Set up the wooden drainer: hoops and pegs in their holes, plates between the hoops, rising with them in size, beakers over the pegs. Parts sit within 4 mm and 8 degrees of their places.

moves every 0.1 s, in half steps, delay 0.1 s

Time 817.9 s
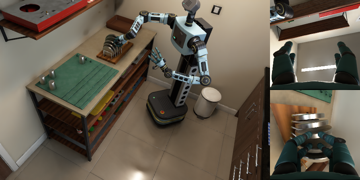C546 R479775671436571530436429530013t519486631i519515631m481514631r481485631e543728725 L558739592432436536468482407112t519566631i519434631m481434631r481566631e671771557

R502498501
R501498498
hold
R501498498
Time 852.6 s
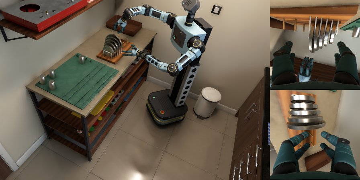C546 R480751692459589519419455538030t519477631i519523631m481523631r481477631e548718741 L509785663430530565435511425112t519566631i519434631m481434631r481566631e603762573

R503498499 L508504509497502495500
hold
hold
hold
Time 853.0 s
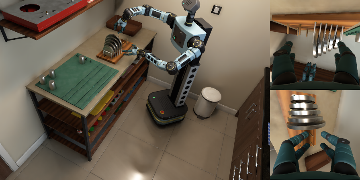C546 R480751692459589519419455538030t519477631i519523631m481523631r481477631e548718741 L510786664431533565434511425112t519566631i519434631m481434631r481566631e602761574

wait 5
R503498497
hold
hold
hold
Rt500494500i500506500m500506500r500494500 L503468484505500512500
Rt500490500i500510500m500510500r500490500 L505436470510502522500
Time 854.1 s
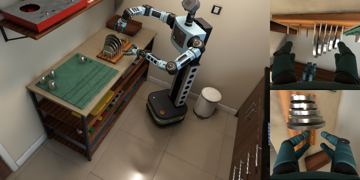C546 R480751691459589519419455538031t519476631i519523631m481523631r481477631e548718741 L510786664431532565434511425112t519566631i519434631m481434631r481566631e602761574

L510406455515502532500
L517390447517504539500
L527382441520504542500
L536380440522506543500
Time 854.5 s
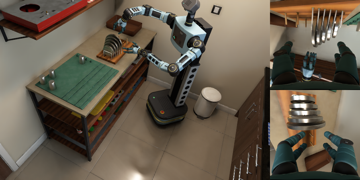C546 R480751691459589519419455538049t519467631i519532631m481532631r481468631e548718741 L511770657428515568432506427112t519566631i519434631m481434631r481566631e607761566

L547384439524508543500
L555388440526508544500
L564396438528510543500
L571404436528510543500
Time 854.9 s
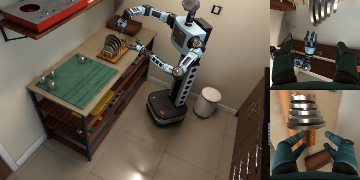C546 R480751691459589519419455538050t519467631i519533631m481533631r481468631e548718741 L518751647430488571429499430112t519566631i519434631m481434631r481566631e616762557

L578414434531512541500
L583424432532512539500
L584436426534510538500
L587448418535510536500e567508475
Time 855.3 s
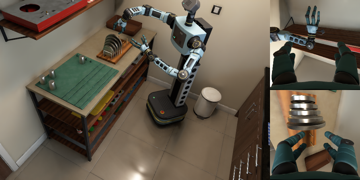C546 R480751691459589519419455538050t519467631i519533631m481533631r481468631e548718741 L530736636440462571425494434112t519566631i519434631m481434631r481566631e626763551

L589460413537506535500e567508479
L589472406539504536500
L587486399542500532500
L585496393543498530500
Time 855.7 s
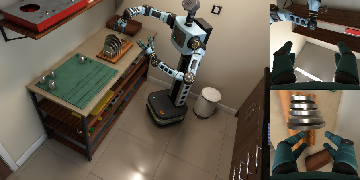C546 R480751691459589519419455538050t519467631i519533631m481533631r481468631e548718741 L544729621452438562424494435112t519566631i519434631m481434631r481566631e639764548

L581508389542494528500
L576518392540490525500
L567524402535486522500e551506504
L555524419531486516500
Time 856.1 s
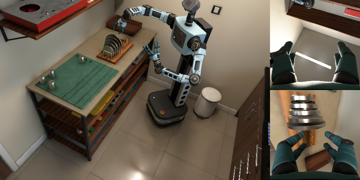C546 R480751691459589519419455538050t519467631i519533631m481533631r481468631e548718741 L557730603460420544427498431112t519566631i519434631m481434631r481566631e650765547

L538516447520490510500
L521510473
hold
hold
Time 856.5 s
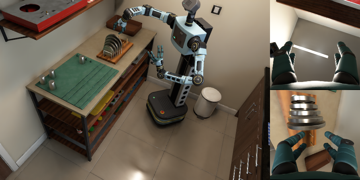C546 R480751691459589520419455538050t519467631i519533631m481533631r481468631e548718741 L563733594462414534431502427112t519566631i519434631m481434631r481566631e653765547

hold
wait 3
R503498503
hold
hold
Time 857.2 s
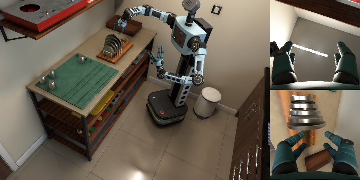C546 R480751691459589520419455538050t519467631i519533631m481533631r481468631e548718741 L563733594462414533431502427112t519566631i519434631m481434631r481566631e653765548

hold
hold
B501501500
B504502501
B509504502
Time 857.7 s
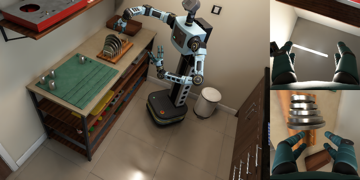C546 R480751691459589519419455538050t519467631i519533631m481533631r481468631e547718740 L563733594462414533431502427112t519566631i519434631m481434631r481566631e653765547

B515507503
B520509504
B524511505
B528513506
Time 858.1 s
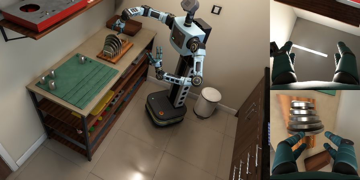C546 R473751682459589519419455537050t519467631i519533631m481533631r481468631e540718732 L557733586462414533432502426112t519566631i519434631m481434631r481566631e648765541

L504498499 B532516506
B536518507
B540519508
R501500496 B544521509
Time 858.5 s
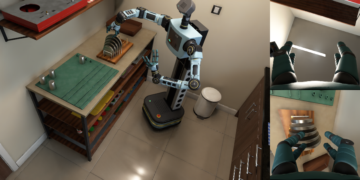C546 R461751666458589518418455535050t519467631i519533631m481533631r481468631e527718717 L547733571461414532434502425112t519566631i519434631m481434631r481566631e639765528

B547522509
B550524510
B552525511
B554527511
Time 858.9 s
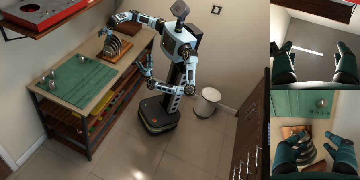C546 R447751646458589517417455533050t519467631i519533631m481533631r481468631e509718696 L535733554460414531436502423112t519566631i519434631m481434631r481566631e626765510

B556527511
B558528512
B559528512
B560529512
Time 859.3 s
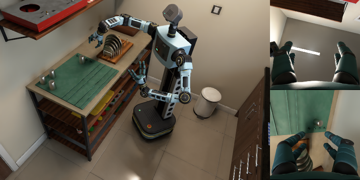C546 R426751615457589515416455530050t519467631i519533631m481533631r481468631e488718671 L518733526459414529439502421112t519566631i519434631m481434631r481566631e613765489

B560529512
B559529512
B559528512
B558528512
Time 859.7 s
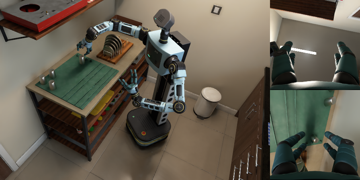C546 R410751589457589514415455527050t519467631i519533631m481533631r481468631e468718644 L505733503458414528441502419112t519566631i519434631m481434631r481566631e599765467

B557528512
B555527511
B553525510
B550524510
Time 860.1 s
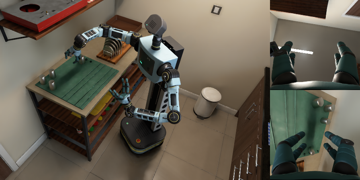C546 R394751560456589513414455524050t519467631i519533631m481533631r481468631e451718618 L492733478457414526444502417112t519566631i519434631m481434631r481566631e588765445

B547523510
B544522509
B541520508
B538518508
